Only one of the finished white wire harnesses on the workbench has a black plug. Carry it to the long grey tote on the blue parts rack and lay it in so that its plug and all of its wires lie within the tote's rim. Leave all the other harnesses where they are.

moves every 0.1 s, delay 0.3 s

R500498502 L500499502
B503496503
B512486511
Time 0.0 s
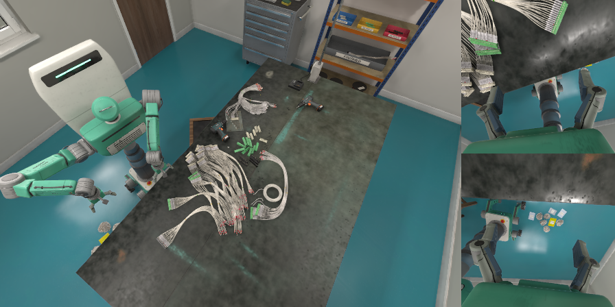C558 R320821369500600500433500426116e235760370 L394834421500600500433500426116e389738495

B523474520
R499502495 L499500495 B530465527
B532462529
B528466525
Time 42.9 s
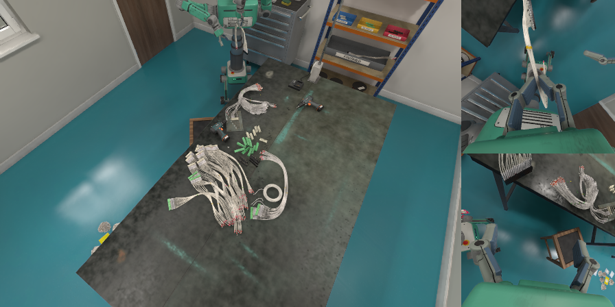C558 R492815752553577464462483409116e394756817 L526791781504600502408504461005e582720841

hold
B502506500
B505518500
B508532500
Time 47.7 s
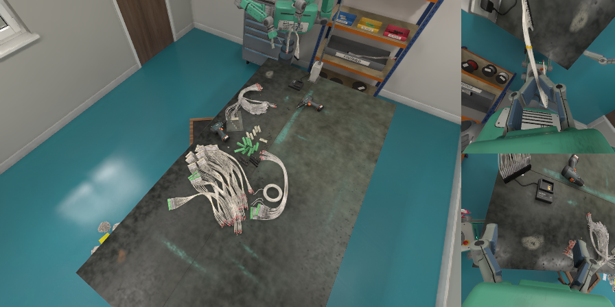C558 R609815739544577454444483419116e528756823 L649791760503600501402504481005e716720807

L522509512505497494500
L530515517508495491500
R502498501 L537519522510494488500e512503487
L542522525512493486500e514504483
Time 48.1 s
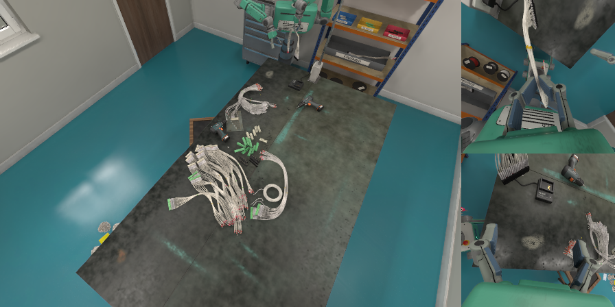C558 R609815739544577454444483419116e528756824 L652793762507600504402508480005e717720808

L544523526512493486500
L544523526512493486500
L543522527512493486500
L542523526513493486500
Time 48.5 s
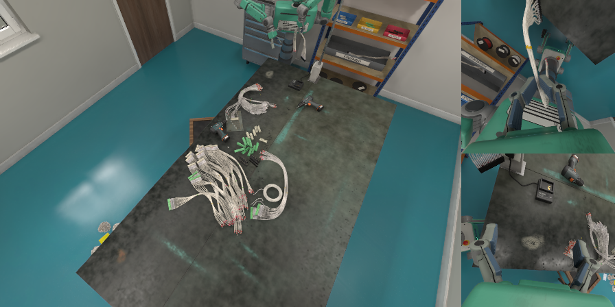C558 R609815739544577454444483419116e528756823 L668803771523595521408528473005e722720805

L542523525512493486500e500506486
L543523526512493486500
L543522526512493486500
L543522526512493486500
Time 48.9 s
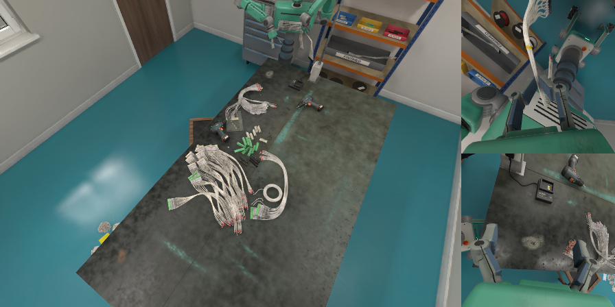C558 R609815739544577454444483419116e528756823 L686813782538583540419551472005e724721803

L542522526512493486500
L542523525512493486500e495516475
L542523525512493486500e495519471
L543522526512493486500e494523469
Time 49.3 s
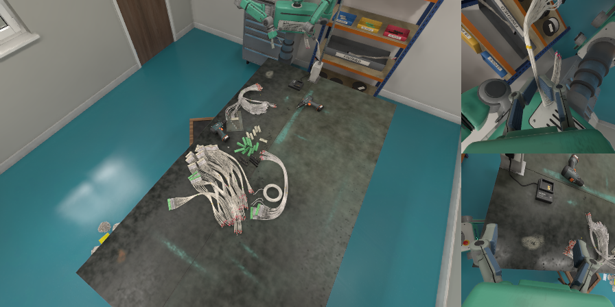C558 R609815739544577454444483419116e528756823 L705823793549565558435571475005e724723796

L542522526511493486500e485525470
L542522526511494486500e483531468
L541522525512494486500
L542523525512494486500
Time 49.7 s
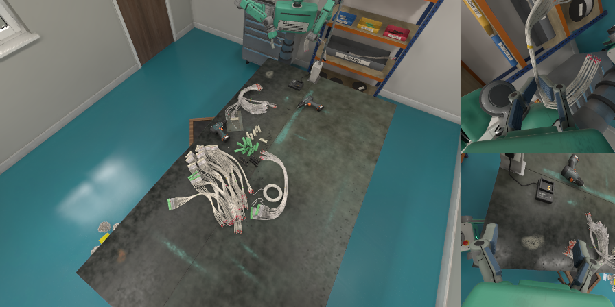C558 R609815739544577454444483419116e528756824 L723834803552543574454587483005e722731785

L542523525511494487500
L542523525511494487500
L542523525511493487500e512565463
L542524524511493486500e518571467
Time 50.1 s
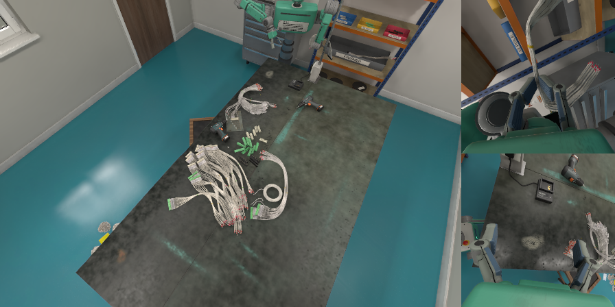C558 R609815739544577454444483419116e528756824 L740844814550517585475597496005e717747769

L542524524511494487500e521571473
L544522525511495488500e524571480
L546519526509497490500e527565488
L548515526507499492500e527556494
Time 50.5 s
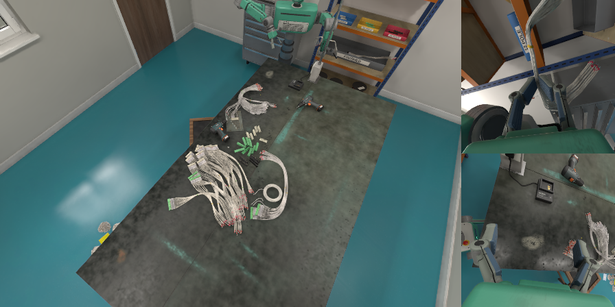C558 R609815739544577454444483419116e528756824 L758854824542492591495599511005e721774754

L550510526504502495500e524543498
L552506526502504497500
L552504525500505499500
L552503524500506500500
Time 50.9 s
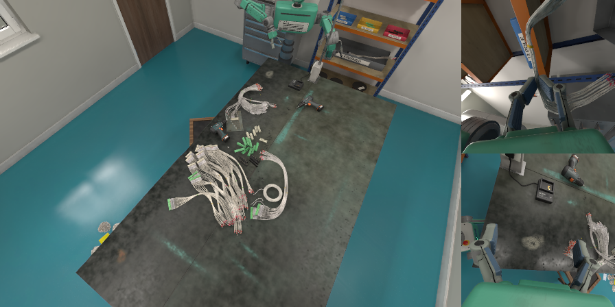C558 R609815739544577454444483419116e528756824 L778861835535474590508597524005e732802747

L552502524500506501500e522529506
L552502525500506501500e524530508
L552502525499506500500e524531511
L552502524500507500500e523532513
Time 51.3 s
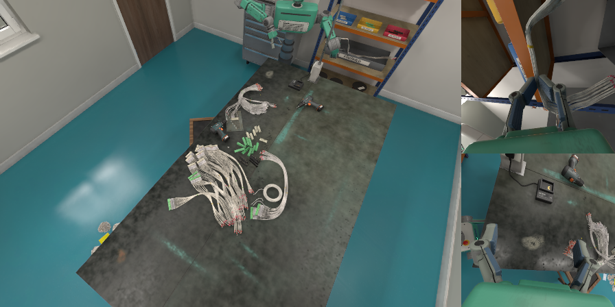C558 R609815739544577454444483419116e528756824 L800863845540472587512596525005e742817749

L552502524500507500500
L551503525500506501500
L551503525499506501500
L552502525499506500500e528528524
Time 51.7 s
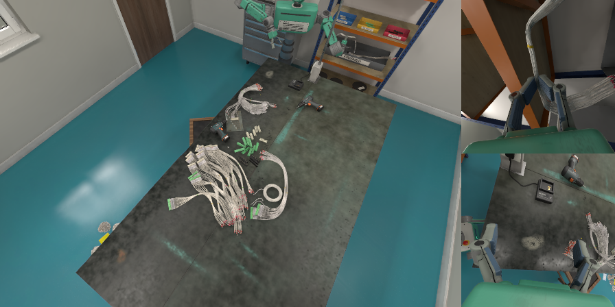C558 R610815739544577454444483419116e528756824 L823863855547471583514596525005e753831753

L552502525500506500500e530525526
L551502525500506500500e530523528
L548502523500506500500
L543502521499505500500
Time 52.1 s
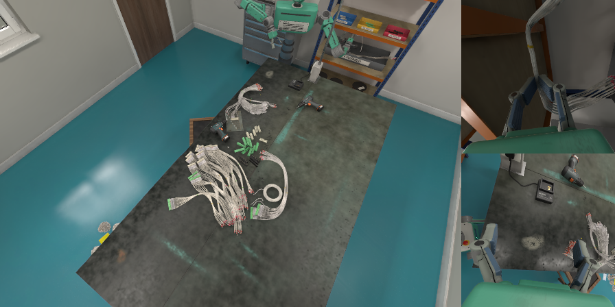C558 R610815739544577454444483419116e528756824 L845864866553471579517596524005e765844762

L535502517499504501500
L528501514500504501500
L519501509
L511500506
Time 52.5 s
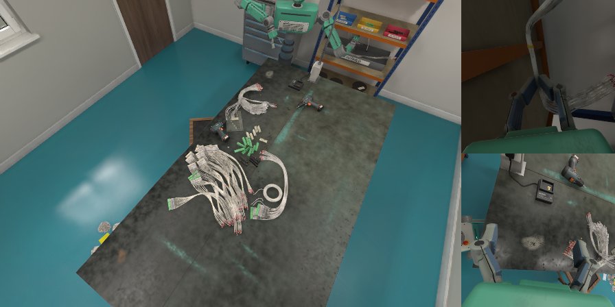C558 R610815739544577454444483419116e527756824 L865865875559470575519595523005e778853774

L504500503499501500500
hold
hold
hold
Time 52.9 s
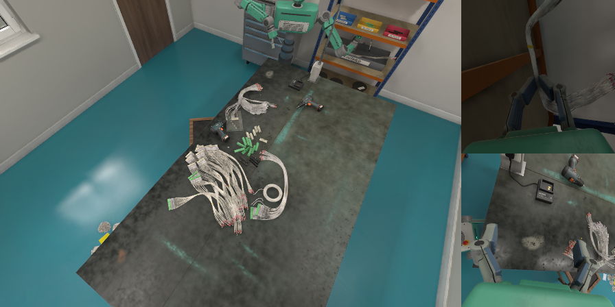C558 R610815739543577454444483419116e527757824 L873865878561471573518596523005e783856781

hold
L499498501
L498498501
L498498501500500499500
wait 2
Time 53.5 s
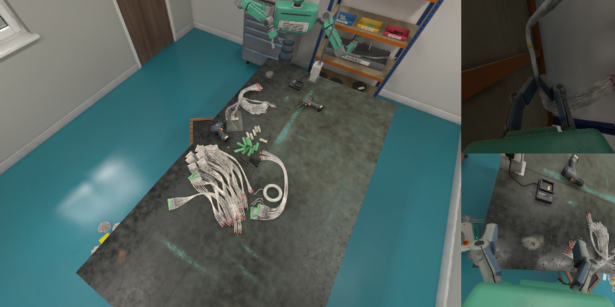C558 R610815739543577454444483419116e527757824 L873866878562471573518596522005e783857781

L499502500499500501500
L498506499497500503500
L497513498493500505500
L497520498489500508500
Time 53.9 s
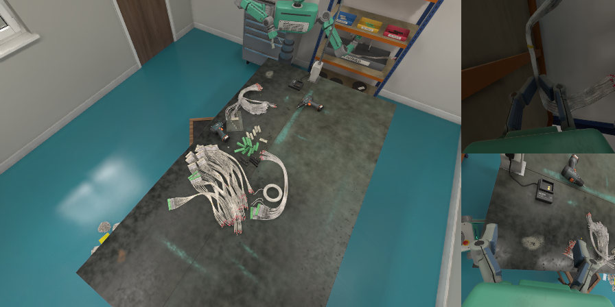C558 R610815739543577454444483419116e527757824 L872866878562471573519596522005e782857781

L498527498487500510500e500491492
L499530500486500512500
L501531503485500512500
L501531505484500512500
